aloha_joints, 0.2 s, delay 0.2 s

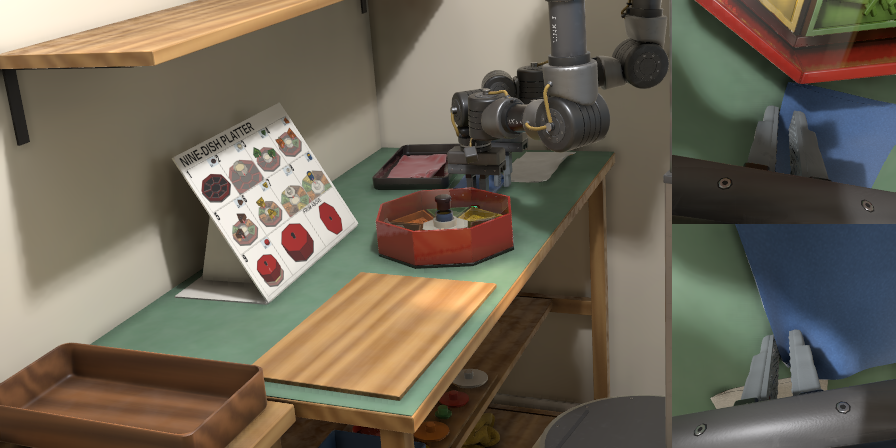R joints 0 0 -39 91 10 -91 112, 348 -54 16, 1 1 -100, 99 12 1, 12. L joints -7 3 -24 100 -19 -92 -40, 320 120 16, 0 0 -100, 99 12 0, 12. Torso joints 939. Base. Camera -645 1985 695, 55 -77 -31, -83 -55 -10
[-0.129, 0.051, -0.416, 1.743, -0.329, -1.606, -0.700, 0.11, 0.008, -0.005, -0.677, 1.591, 0.178, -1.591, 1.947, 0.11, 0.939, 0.000, 0.000, 0.000]

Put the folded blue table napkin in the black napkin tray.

[-0.114, 0.043, -0.402, 1.718, -0.332, -1.599, -0.711, 0.00, 0.021, -0.018, -0.662, 1.560, 0.174, -1.580, 1.936, 0.03, 0.939, 0.000, 0.000, 0.000]
